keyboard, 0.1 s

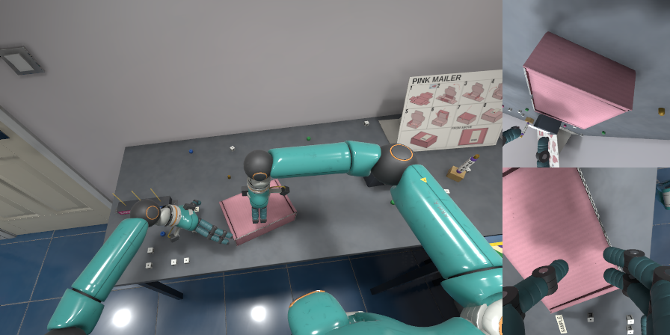R -13 703 320, -3 100 -3, 4 -2 -100, 34, tips 0 -26 146, 12 24 147, -12 25 147. L -159 748 308, 59 77 23, -61 24 75, 126, tips 0 96 131, 12 -95 133, -12 -95 133. Base. Camera 848, -4 83 56, 100 5 0

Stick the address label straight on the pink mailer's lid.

R> d17 r3 w10 i1 e6 x5 thumb 0 2 0 index 0 -3 -1 middle 0 -2 0 L> d3 r5 w3 k3 q5 j3 thumb 0 -4 3 index 0 3 2 middle 0 3 2
